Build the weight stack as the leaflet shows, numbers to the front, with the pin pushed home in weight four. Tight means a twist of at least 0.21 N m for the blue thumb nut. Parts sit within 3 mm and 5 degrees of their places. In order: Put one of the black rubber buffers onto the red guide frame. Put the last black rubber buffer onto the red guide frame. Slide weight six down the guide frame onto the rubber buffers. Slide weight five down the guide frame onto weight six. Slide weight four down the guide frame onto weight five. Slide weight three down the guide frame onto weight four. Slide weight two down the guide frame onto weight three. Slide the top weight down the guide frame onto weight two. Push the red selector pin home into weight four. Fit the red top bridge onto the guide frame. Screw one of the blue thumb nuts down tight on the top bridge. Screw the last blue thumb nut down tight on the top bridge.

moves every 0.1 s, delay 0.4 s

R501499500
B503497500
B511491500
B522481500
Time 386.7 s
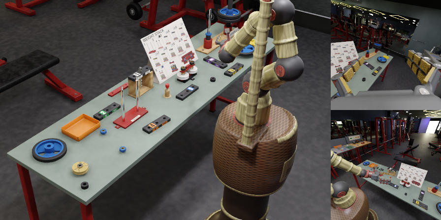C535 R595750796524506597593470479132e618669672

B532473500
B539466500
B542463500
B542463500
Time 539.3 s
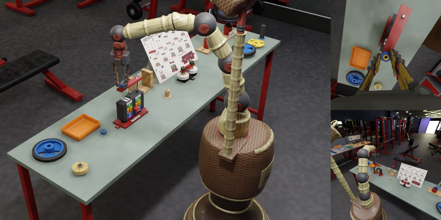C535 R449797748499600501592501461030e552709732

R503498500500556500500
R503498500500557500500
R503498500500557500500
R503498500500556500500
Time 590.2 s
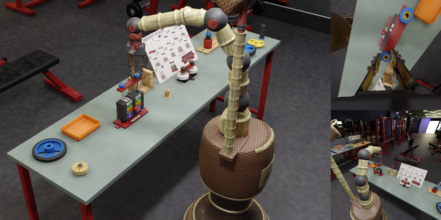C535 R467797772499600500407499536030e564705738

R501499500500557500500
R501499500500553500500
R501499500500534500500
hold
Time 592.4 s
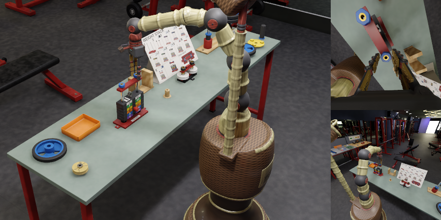C535 R467797772499600501436499577041e564705738

R502498500500444500500
R502498500500444500500
R501499501500444500500
R501499501500444500500
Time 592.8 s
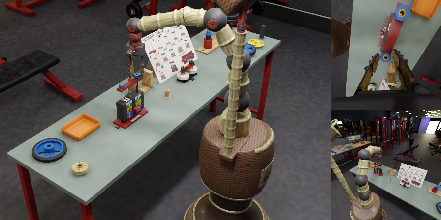C535 R467797772500600500400500507041e564706738

R501498501500444500500
R502498500500443500500
R502498500500443500500
R502499500500444500500
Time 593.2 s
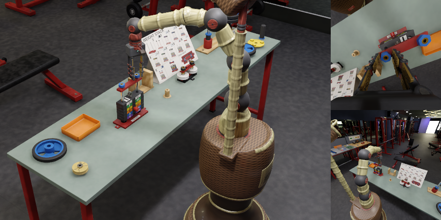C535 R467797772499600501426500433041e564706738

R501498501500444500500
R501498501500444500500
R501498500500444500500
R501499500500444500500
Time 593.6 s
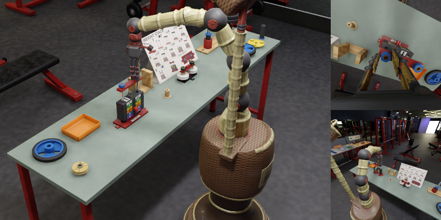C535 R467797772499600501497501400041e564705737

R502499500500443500500
R502498500500443500500
R502498500500444500500
R501498500500444500500
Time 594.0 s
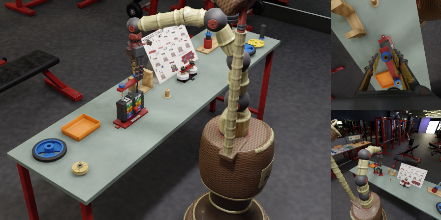C535 R467797772499600501570501428041e564705737

R501498500500448500500
R501498500500466500500
hold
hold
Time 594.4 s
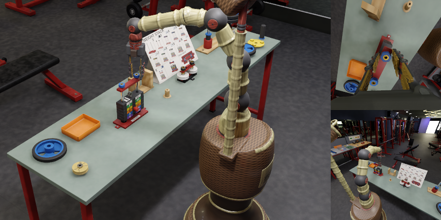C535 R467797772499600501600501501041e564705737

R502499500499500500484
hold
hold
hold
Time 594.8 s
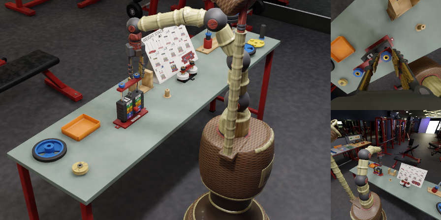C535 R467797772499600501592500540041e564705737

hold
hold
hold
hold
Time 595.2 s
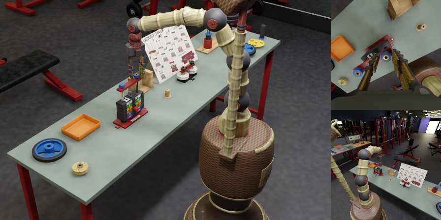C535 R467797772499600500591500540039e564706738

R501498501500504501494
R501498501500522501500
R501498501501542500500
R501498501501554500500
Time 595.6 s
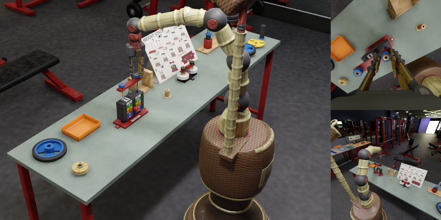C535 R467797772499600500592500540030e564706738

R502498501500556501500
R502498501500557501500
R502498501500557500500
R502498500500556500500
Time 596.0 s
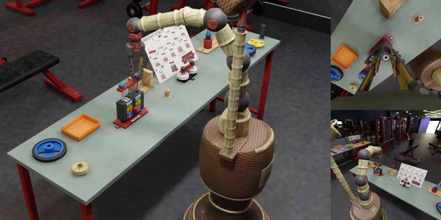C535 R467797772499600501600501502030e564706738

R502498500500556500500
R502498500500556500500
R502498500500557500500
R502498500500557500500
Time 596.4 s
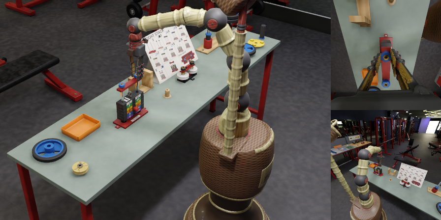C535 R467798772499600500570501429030e564706738

R502498500500556500500
R502498500500556500500
R502498500500556500500
R502498500500557500500
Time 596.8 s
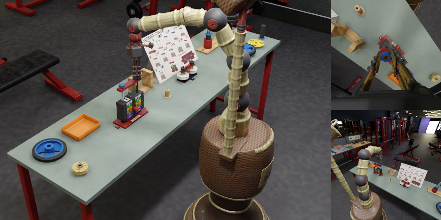C535 R467798772499600501497501400030e564705738

R502498500500557500500
R501498500500556500500
R501498500500556500500
R501498500500556500500
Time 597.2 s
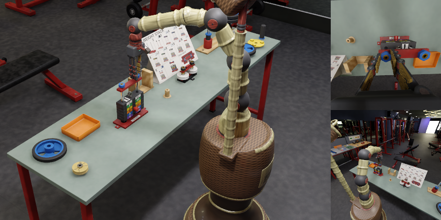C535 R467798772499600501426500432030e564705738

R501498500500557500500
R501498500500557500500
R501498500500556500500
R501498500500556500500
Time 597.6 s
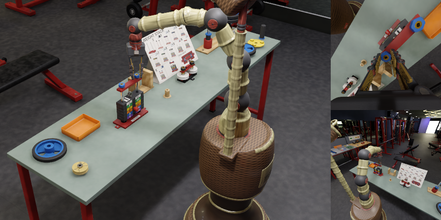C535 R467798772499600501400499507030e564706738

R501498500500557500500
R501498500500557500500
R501498500500553500500
R501498500500534500500
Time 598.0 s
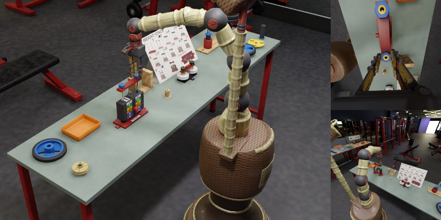C535 R467798772499600501435499576030e564706738

hold
R501498500500502500500
hold
hold
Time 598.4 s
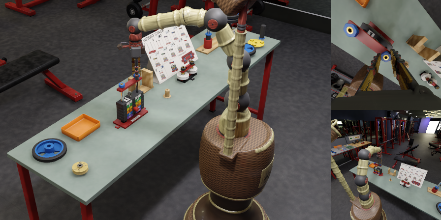C535 R467798772499600501506499600030e564706738

R501498500500500500511
hold
hold
hold
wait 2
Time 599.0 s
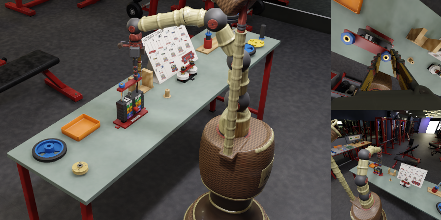C535 R467798772499600501511499599030e564706738

R502499501500496500500
R502498501500479500500
R502498501500460500500
R502498500500449500500
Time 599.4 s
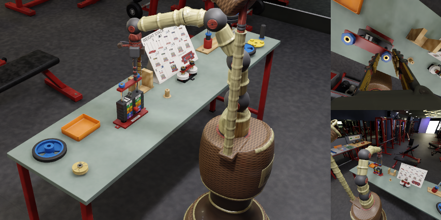C535 R467798772499600501511499599041e564706738

R502499500499447500500
R502499500499446500500
R502498501500446500500
R502498500500447500500
